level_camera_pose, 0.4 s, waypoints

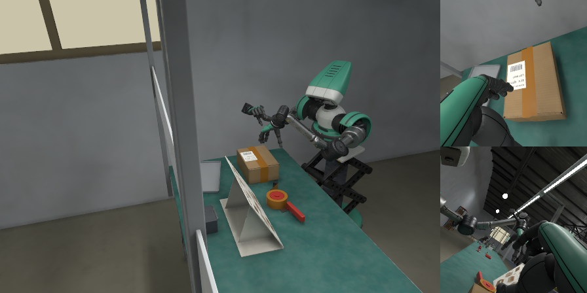R 238 760 1861, 29 51 -81, 18 -86 -48, 39, tips 15 9 124, 15 84 125, 6 44 74, -10 40 66, -22 39 59. L 249 756 1523, 12 99 -3, 60 -10 -80, 96, tips 15 12 123, 21 -106 124, 4 -107 125, -13 -107 121, -28 -103 103. Base. Camera 1021, -2 45 89, 100 5 0
R559690715529551419518414452039t500500500i500500500m500500500r500500500l500500500 L562689631512599497560490420096t500500500i500500500m500500500r500500500l500500500 B500500500

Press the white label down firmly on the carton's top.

done
